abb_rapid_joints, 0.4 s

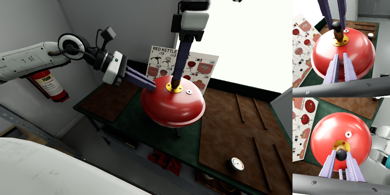R joints 137 -5 -125 63 -31 87 133, 467 23 315, 0 0 -100, -99 -12 0, 30. L joints 86 72 -75 126 -68 46 -20, 433 107 260, 32 -77 -56, -93 -38 -1, 13. Torso joints 370. Base. Camera 145 27 500, 66 23 -72, 33 -94 0
T_ROB_R: MoveAbsJ [137.4,-4.7,-125.1,63.0,-31.3,86.9,133.3], vmax, fine, tool0;
T_ROB_R: g_MoveTo 29.9;
T_ROB_L: MoveAbsJ [86.5,72.5,-75.4,125.8,-68.1,45.6,-19.7], vmax, fine, tool0;
T_ROB_L: g_MoveTo 13.1;
Set_torso [369.7];
Set_base [0.0,0.0,0.0];

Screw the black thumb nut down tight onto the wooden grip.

T_ROB_R: MoveAbsJ [137.5,-4.3,-125.0,63.3,-31.7,86.5,132.8], vmax, fine, tool0;
T_ROB_R: g_MoveTo 45.0;
T_ROB_L: MoveAbsJ [86.3,72.0,-75.9,125.7,-68.8,46.2,-19.3], vmax, fine, tool0;
